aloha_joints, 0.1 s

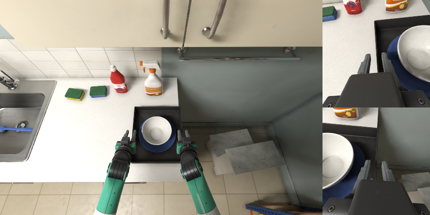R joints -17 12 69 -23 -35 30, 497 -107 991, 77 0 -64, 0 -100 0, 26. L joints -9 10 73 -13 -35 17, 497 150 992, 76 0 -65, 0 -100 0, 25. Torso joints 507. Base. Head 0 63. Camera 263 0 1724, 45 0 -89, 0 -100 0
[-0.161, 0.178, 1.272, -0.221, -0.603, 0.289, 0.31, -0.291, 0.214, 1.213, -0.393, -0.613, 0.522, 0.32, 0.507, 0.000, 0.000, 0.000, 0.001, 1.099]

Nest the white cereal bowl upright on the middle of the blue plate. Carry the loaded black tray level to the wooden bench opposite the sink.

[-0.152, 0.235, 1.141, -0.216, -0.562, 0.288, 0.31, -0.279, 0.275, 1.085, -0.377, -0.585, 0.502, 0.32, 0.507, 0.000, 0.000, 0.000, 0.004, 1.100]
